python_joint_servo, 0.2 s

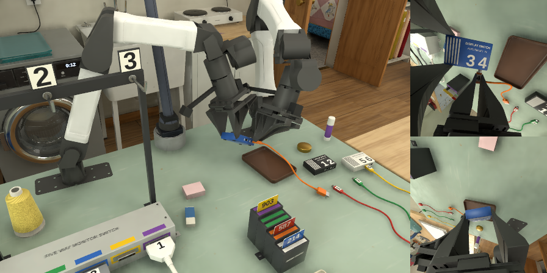R joints 77 22 78 61 101 -38, 213 93 134, 27 28 -92, -87 -34 -35, 49. L joints 16 -25 129 53 69 29, 242 163 120, 25 -45 -86, -9 87 -48, 10. Camera 856 -271 607, -76 35 -55, 41 91 1
right.servo_j([1.344, 0.383, 1.358, 1.057, 1.770, -0.665])
right.gripper.move(0.049)
left.servo_j([0.275, -0.438, 2.257, 0.924, 1.196, 0.511])
left.gripper.move(0.010)

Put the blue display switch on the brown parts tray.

right.servo_j([1.344, 0.383, 1.359, 1.055, 1.774, -0.665])
right.gripper.move(0.039)
left.servo_j([0.275, -0.436, 2.260, 0.924, 1.192, 0.507])
left.gripper.move(0.000)
